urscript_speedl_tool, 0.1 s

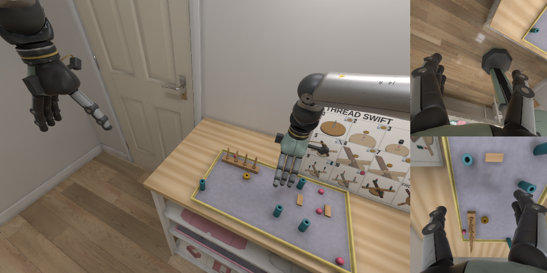R 284 499 438, 0 100 1, -38 1 -93, 126, tips 0 -74 145, 23 71 147, 0 72 147, -23 102 129. L -316 260 369, 0 100 0, 99 0 -11, 126, tips 0 76 145, 23 -74 147, 0 -74 147, -23 -74 147. Base. Camera 615, 0 64 77, 100 0 0

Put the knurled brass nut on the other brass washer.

speedl(in_tool([-0.213, 0.069, -0.019, -0.01, -0.01, -1.16]), a=5) # right
rq_move(32) # right
set_thumb([0.000, 0.038, 0.002]) # right
set_index([0.000, -0.039, 0.001]) # right
set_middle([0.000, -0.034, 0.002]) # right
set_ring([0.000, 0.000, 0.000]) # right
speedl(in_tool([0.000, -0.004, 0.001, 0.00, 0.00, 0.00]), a=5) # left
rq_move(0) # left
set_thumb([0.000, 0.000, 0.000]) # left
set_index([0.000, 0.000, 0.000]) # left
set_middle([0.000, 0.000, 0.000]) # left
set_ring([0.000, 0.000, 0.000]) # left
set_base([0.000, 0.000, 0.00])
